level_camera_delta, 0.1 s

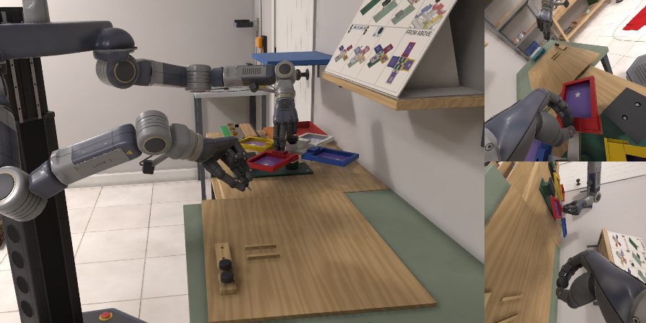R -6 361 980, 69 72 -11, 33 -19 92, 18, tips 15 29 124, 24 62 126, 7 63 125, -10 43 56, -22 42 51. L 111 408 1439, 0 100 -1, 10 1 100, 20, tips 16 -29 124, 24 -64 125, 6 -63 126, -10 -42 56, -22 -42 51. Base. Camera 517, -1 31 95, 100 2 0

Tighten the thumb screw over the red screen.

R500500500500500500485t502514496i498491497m500496499r500500500l501499500 L499500501501488500505t500503500i500497500m500497500r499500501l500500501 B500500500
